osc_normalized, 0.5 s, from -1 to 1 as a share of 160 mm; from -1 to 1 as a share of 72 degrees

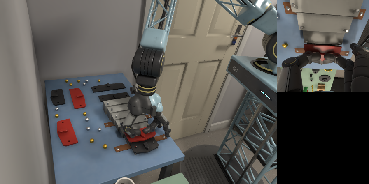R 602 149 36, -3 9 -100, -95 -30 0, 8, tips 0 -18 157, 30 95 176, 0 13 159, -30 95 176. Camera 743 665 555, -17 -83 -54, -99 13 11

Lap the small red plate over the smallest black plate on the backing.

[0.000, 0.000, -0.061, 0.000, 0.000, 0.000, 1.00, 0.000, 0.000, 0.000, 0.000, 0.000, 0.000, 0.000, 0.000, 0.000, 0.000, 0.000, 0.000]
